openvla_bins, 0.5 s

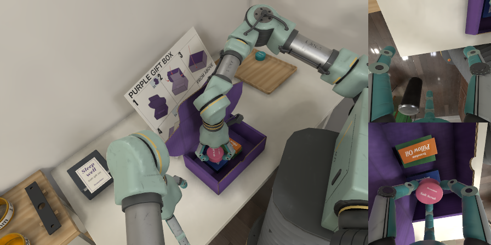R 103 99 849, 13 63 76, -4 77 -63, 51, tips 0 -34 146, 29 16 146, -29 16 146. L -39 206 572, 13 63 76, 45 -72 53, 142, tips 0 82 147, 71 -41 147, -71 -41 147. Base. Camera 798, -13 -63 -76

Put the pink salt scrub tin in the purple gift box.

130 139 141 128 128 128 64 128 128 128 128 128 128 128 128 128 128 128 128 128 128 128 255 128 128 128 128 128 128 128 128 128 128 128 128
